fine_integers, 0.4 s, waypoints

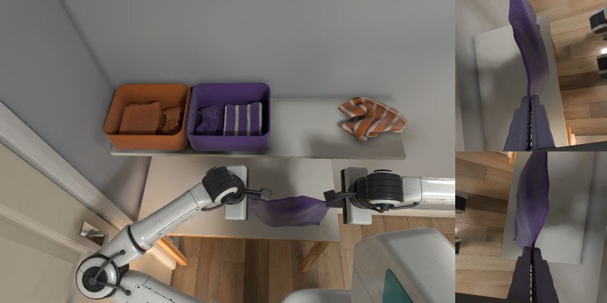R 392 3 1093, 25 17 -95, 97 -1 26, 3. L 393 223 1092, 25 -24 -94, -97 0 -26, 3. Base. Camera 61 202 1923, 51 11 -86, 6 -99 -8
39159,290,109258,21357,21715,4692,318,39277,22321,109225,-21427,22137,-5519,311,0,0,0

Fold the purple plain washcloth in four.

39148,275,105430,21367,21701,4706,518,39269,22328,105370,-21408,22149,-5518,483,9,0,-1
